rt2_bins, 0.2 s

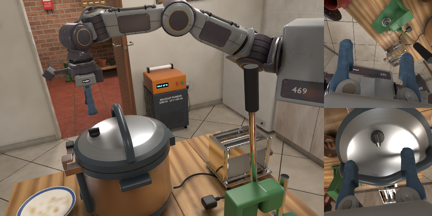R 413 -538 356, 1 0 -100, -54 -84 -1, 66. L 368 22 560, 0 0 -100, 0 -100 0, 72. Base. Camera 768 -14 603, -72 -56 -41, -59 81 -8

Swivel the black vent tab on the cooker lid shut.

0 124 131 142 128 127 128 1 128 128 128 128 128 128 0 128 128 128
